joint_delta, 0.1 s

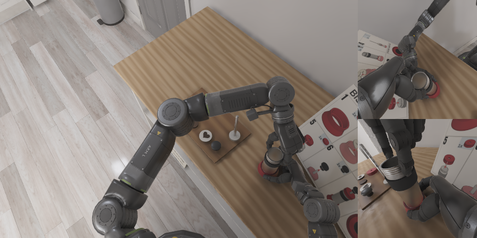R joints 71 14 -63 74 -91 48 -151, 554 127 883, -39 66 -64, 86 51 1, 57, tips 17 10 124, 24 80 126, 7 84 125, -10 43 56, -22 41 51. L joints 107 29 -86 58 130 -91 -56, 554 132 1001, -18 0 -98, 5 100 -1, 29, tips 16 -16 124, 15 -75 125, 6 -45 63, -10 -42 56, -22 -41 51. Torso joints 208. Base. Camera 224 -10 1804, 16 47 -87, 84 -52 -13

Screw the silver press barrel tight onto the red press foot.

R500500500499501502500485t500530495i498485498m499485497r500500500l501500500 L505409485357516357312485t501478496i503523495m500500500r500500500l500500500 B500500500
